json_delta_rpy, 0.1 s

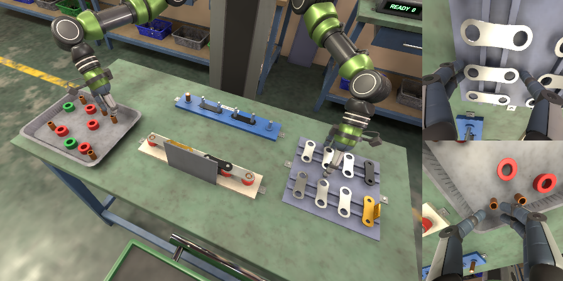R 400 -374 909, -1 0 -100, -57 -82 0, 24, tips 0 -21 145, 12 20 147, -12 20 147. L 428 343 862, -2 0 -100, 97 -23 -2, 98, tips 0 58 146, 12 -57 146, -12 -57 147. Base. Camera 884 43 1439, -62 -9 -78, -18 98 2

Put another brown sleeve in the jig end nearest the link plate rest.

{"right": {"position": {"x": 0.0, "y": 0.2, "z": -5.8}}}
